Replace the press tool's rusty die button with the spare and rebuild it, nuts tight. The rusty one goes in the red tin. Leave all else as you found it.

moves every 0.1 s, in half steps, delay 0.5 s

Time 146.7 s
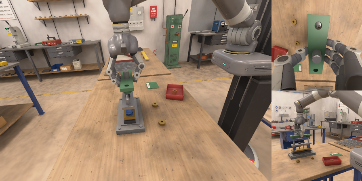C529 R488550373500600500400500493044t500466675i530533678m500533678r470533678e578463410

R503500501
R503510501
R503528501
R501542502
R501542502
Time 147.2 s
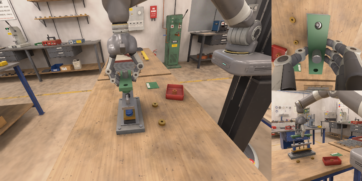C529 R488550374500600500400500493044t500466675i530533678m500533678r470533678e578463410

R500532500
R503518501
R503514501t500523493i500487497m500487497r500486496
R500504500t500508498i500495499m500495499r500495499
Rt500499500i500501500m500501500r500501500
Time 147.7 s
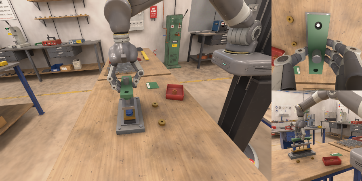C529 R488561374500600500400500493044t500466675i530533678m500533678r470533678e576465410

R503498501t500498500i500502500m500502500r500502500
Rt500497500i500503500m500503500r500503500
Rt500497500i500504500m500504500r500504500
Rt500492500i500507500m500507500r500508500
R500502500t500493500
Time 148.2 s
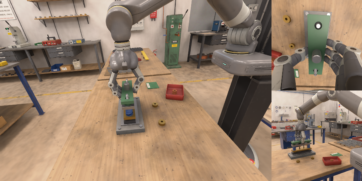C529 R487565374500600500400500493046t500464676i530533678m500533678r470533678e576467409

Rt500495500
Ri500502500m500502500
hold
hold
hold
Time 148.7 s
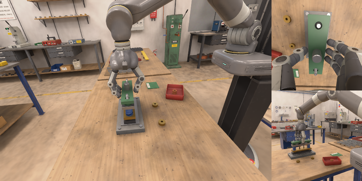C529 R488564374500600500400500493060t500458676i530540678m500540678r470541678e576466409

hold
R500500500
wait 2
R500484500
R500466500t500504500i500496500m500496500r500496500
R500438500t500505500i500495500m500495500r500495500
R503418501i500495500m500495500r500495500
R512424506t500505500i500495500m500495500r500495500
R526448512t500505500i500495500m500495500r500495500
R551480523t500501500i500499500m500499500r500499500
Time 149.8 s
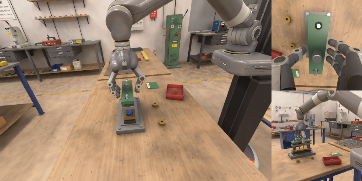C529 R488562374500600500400500493063t500456676i530542678m500542678r470543678e576465409

R575506531t500507499i500496499m500497499r500496499
R588526536t500502500i500499500m500499500r500498500
R589540538t500506499i500496499m500496499r500496499
R583554534t500499500i500501500m500501500r500501500
R574564529t500499500i500500501m500500501r500500501
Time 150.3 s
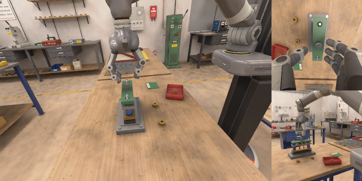C529 R492545376499600500400499493049t500462676i530535678m500535678r470535678e584455413

R558580524i500501501m500501501r500500501
R538594515
R517598508
R504592503t500500501
R500570500
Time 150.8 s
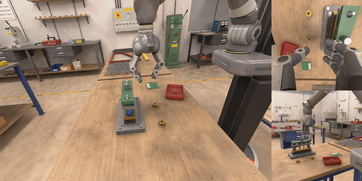C529 R515556386499600500400499493044t500466675i530532678m500533677r470533678e598442419

R500542500
R500518500
hold
hold
R502510499
